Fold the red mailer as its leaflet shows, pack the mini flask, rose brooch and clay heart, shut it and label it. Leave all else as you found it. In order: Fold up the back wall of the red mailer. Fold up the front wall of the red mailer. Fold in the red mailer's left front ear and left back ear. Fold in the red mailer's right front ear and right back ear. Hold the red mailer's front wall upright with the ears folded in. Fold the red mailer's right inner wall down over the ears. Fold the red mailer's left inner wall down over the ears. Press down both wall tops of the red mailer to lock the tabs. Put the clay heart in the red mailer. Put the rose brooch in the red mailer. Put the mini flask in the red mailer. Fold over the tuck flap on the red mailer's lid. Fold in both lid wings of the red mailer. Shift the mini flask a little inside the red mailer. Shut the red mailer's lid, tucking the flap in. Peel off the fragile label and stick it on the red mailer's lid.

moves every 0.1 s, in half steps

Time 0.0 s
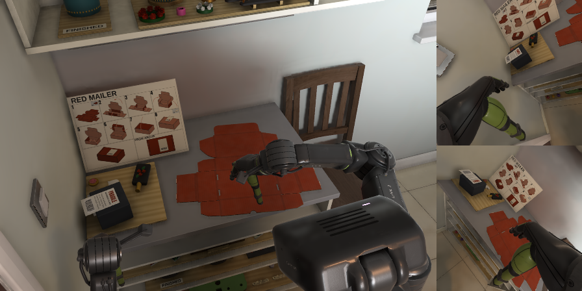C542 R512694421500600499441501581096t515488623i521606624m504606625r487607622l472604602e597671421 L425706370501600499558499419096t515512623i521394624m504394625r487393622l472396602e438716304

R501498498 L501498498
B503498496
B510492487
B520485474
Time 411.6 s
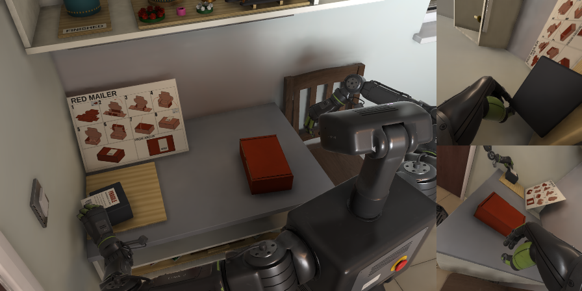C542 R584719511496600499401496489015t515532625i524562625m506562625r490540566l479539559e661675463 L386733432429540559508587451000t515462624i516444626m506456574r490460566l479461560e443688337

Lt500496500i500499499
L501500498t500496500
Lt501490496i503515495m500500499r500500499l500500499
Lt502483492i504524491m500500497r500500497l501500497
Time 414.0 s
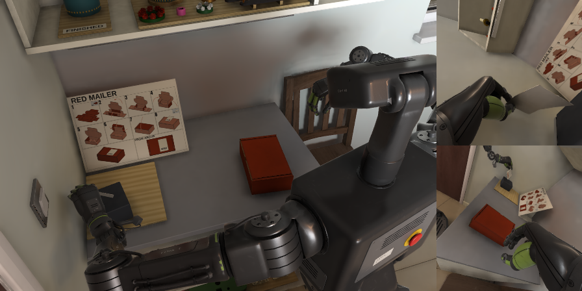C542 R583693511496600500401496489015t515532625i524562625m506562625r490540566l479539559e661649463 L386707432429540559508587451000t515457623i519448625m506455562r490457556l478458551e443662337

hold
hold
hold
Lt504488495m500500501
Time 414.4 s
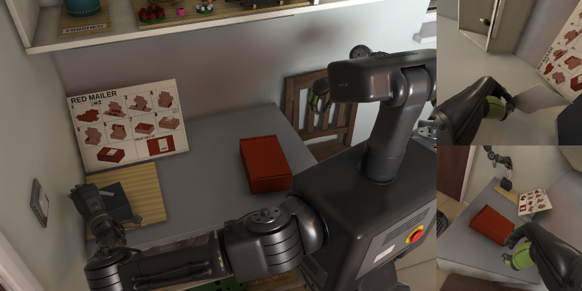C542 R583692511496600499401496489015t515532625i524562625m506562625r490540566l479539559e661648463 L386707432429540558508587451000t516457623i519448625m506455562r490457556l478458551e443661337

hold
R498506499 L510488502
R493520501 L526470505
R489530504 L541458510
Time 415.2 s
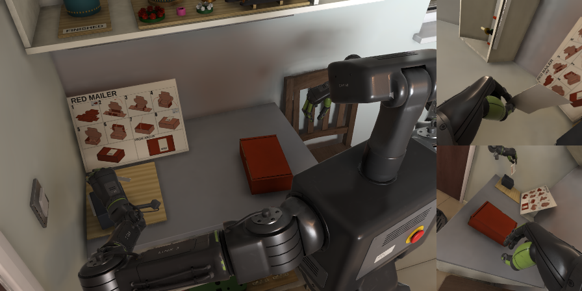C542 R580703512496600499401496488015t515532625i524562625m506562625r490540566l479539559e657652465 L403697439431541559509587451000t516457623i519448625m506455563r490457556l478458551e443658334

R489532504 L591494551504506495500
R488532501 L593492552504506495500
R488532501 L594494550503508495500
R488532501 L596494551502508496500e504518553
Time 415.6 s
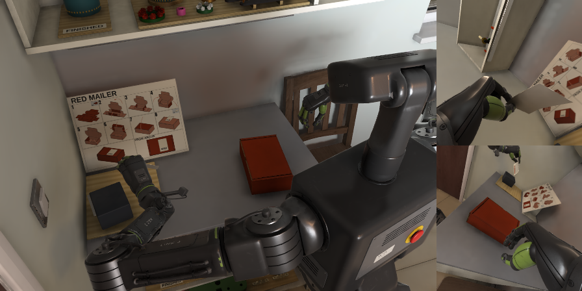C542 R577710513496600499401496488015t515532625i524562625m506562625r490540566l479539559e655655466 L423696451435542564510588453000t516457623i519448625m506455563r490457556l478458551e443661342

R488532501 L593492552503506497500e506518558
R490524502 L591492551504506495500e510522560
L593496552503506495500t506488495e514524561
L594494550503506495500e518524566
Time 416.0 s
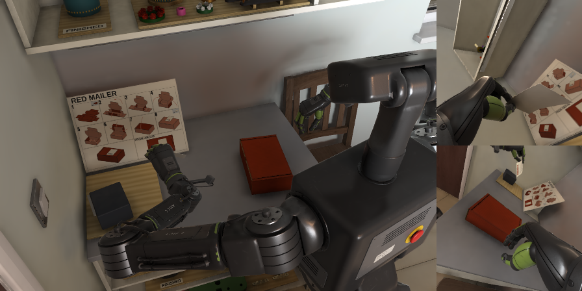C542 R575716514497600499401496488015t515532625i524562625m506562625r490540566l479539559e652658467 L444695463440542567511588454000t516457623i519448625m506455563r490457556l478458551e445666355

L595494548504508495500e523526565
L595496546504508495500e527528565
L595500542504508495500e532528565
L598504536505508494500e537528563
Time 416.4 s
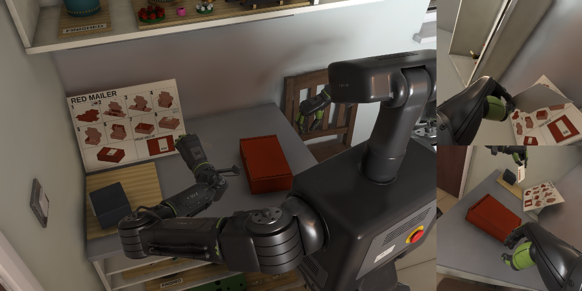C542 R575716514496600499401496488015t515532625i524562625m506562625r490540566l479539559e653658467 L466695474445543572512589456000t517457623i519448625m506455563r490457556l478458551e451672369

L599510530503508493500e541530559
L601512524503508493500e545532556
L602514518505508494500e547534550
L603516516505510494500e553534548
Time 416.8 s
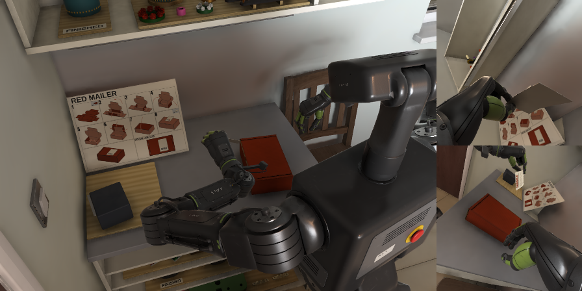C542 R575716514496600499401496488015t515532625i524562625m506562625r490540566l479539559e653658467 L489698480452543576514590458000t517457623i519448625m506455563r490457556l478458551e461679381

L601516516505510494500e555532543
R499498497 L602518514503510493500e560532543
L602518514503508493500e563530540
L593514514505508494500e563528536
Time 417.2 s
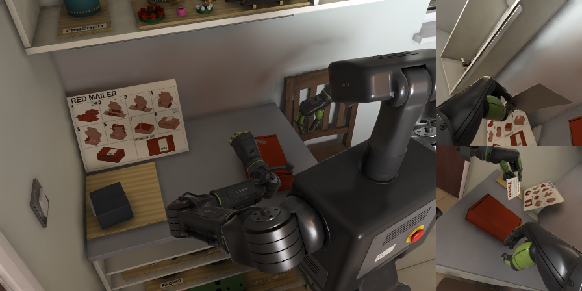C542 R575716514496600499401496488015t515532625i524562625m506562625r490540566l479539559e652658467 L512702484460543581516590460000t517457623i519448625m506455563r490457556l478458551e474686391

L575510510504508495500e551520528
L548508505502506496500e534512518
L520502500
L503498497
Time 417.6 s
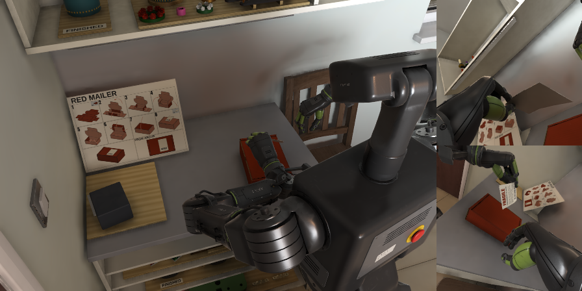C542 R575716514496600499401496488015t515532625i524562625m506562625r490540566l479539559e652658467 L524704486464543583517591461000t517457623i519448625m506455563r490457556l478458551e482689394

hold
hold
hold
hold
R500496496 L497498497
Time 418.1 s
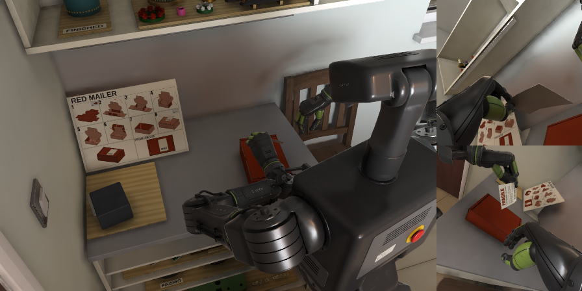C542 R575716514496600499401496488015t515532625i524562625m506562625r490540566l479539559e652658467 L524704486464543583517590461000t517457623i519448625m506455563r490457556l478458551e482689394

hold
hold
hold
L502520501500490500500
L505542504500482500500
